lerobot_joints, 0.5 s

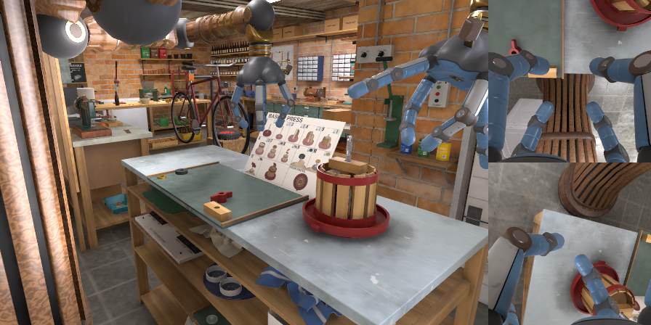R joints 83 111 -103 107 -53 90 138, 456 -497 328, -39 23 -89, 53 85 0, 27, tips 0 -24 179, 146 0 158, 0 23 179, -146 0 157. L joints 23 94 -87 120 -86 90 50, 513 -42 302, 2 -1 -100, 69 -72 2, 77, tips 0 49 178, 49 0 179, 0 -48 179, -49 0 178. Torso joints 467. Base. Camera -117 -721 439, 61 74 -27, 77 -64 -2
{"right_j1.pos": 83.0, "right_j2.pos": 111.2, "right_j3.pos": -102.8, "right_j4.pos": 107.3, "right_j5.pos": -52.5, "right_j6.pos": 89.9, "right_j7.pos": 137.8, "right_grip.pos": 14, "right_thumb_x.pos": 0.0, "right_thumb_y.pos": -23.7, "right_thumb_z.pos": 178.6, "right_index_x.pos": 145.5, "right_index_y.pos": -0.1, "right_index_z.pos": 157.8, "right_middle_x.pos": 0.5, "right_middle_y.pos": 23.1, "right_middle_z.pos": 179.1, "right_ring_x.pos": -146.2, "right_ring_y.pos": 0.0, "right_ring_z.pos": 157.4, "left_j1.pos": 23.3, "left_j2.pos": 94.1, "left_j3.pos": -87.1, "left_j4.pos": 119.5, "left_j5.pos": -86.4, "left_j6.pos": 89.8, "left_j7.pos": 50.0, "left_grip.pos": 40, "left_thumb_x.pos": 0.0, "left_thumb_y.pos": 48.8, "left_thumb_z.pos": 178.3, "left_index_x.pos": 48.8, "left_index_y.pos": -0.1, "left_index_z.pos": 178.6, "left_middle_x.pos": -0.1, "left_middle_y.pos": -48.3, "left_middle_z.pos": 178.6, "left_ring_x.pos": -49.0, "left_ring_y.pos": 0.1, "left_ring_z.pos": 178.4, "t1.pos": 467.2, "forward.pos": 0.0, "left.pos": 0.0, "turn_left.pos": 0.0}

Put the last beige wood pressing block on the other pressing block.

{"right_j1.pos": 83.0, "right_j2.pos": 111.2, "right_j3.pos": -102.8, "right_j4.pos": 107.2, "right_j5.pos": -52.6, "right_j6.pos": 90.0, "right_j7.pos": 137.8, "right_grip.pos": 14, "right_thumb_x.pos": 0.0, "right_thumb_y.pos": -23.2, "right_thumb_z.pos": 179.1, "right_index_x.pos": 144.7, "right_index_y.pos": -0.1, "right_index_z.pos": 158.2, "right_middle_x.pos": 0.4, "right_middle_y.pos": 23.2, "right_middle_z.pos": 179.1, "right_ring_x.pos": -146.2, "right_ring_y.pos": 0.0, "right_ring_z.pos": 157.6, "left_j1.pos": 30.6, "left_j2.pos": 87.5, "left_j3.pos": -99.4, "left_j4.pos": 131.0, "left_j5.pos": -98.3, "left_j6.pos": 84.5, "left_j7.pos": 53.8, "left_grip.pos": 40, "left_thumb_x.pos": 0.0, "left_thumb_y.pos": 48.9, "left_thumb_z.pos": 178.3, "left_index_x.pos": 48.3, "left_index_y.pos": -0.3, "left_index_z.pos": 178.5, "left_middle_x.pos": 0.0, "left_middle_y.pos": -47.6, "left_middle_z.pos": 178.4, "left_ring_x.pos": -49.1, "left_ring_y.pos": 0.1, "left_ring_z.pos": 178.4, "t1.pos": 467.0, "forward.pos": 0.0, "left.pos": 0.0, "turn_left.pos": 0.0}
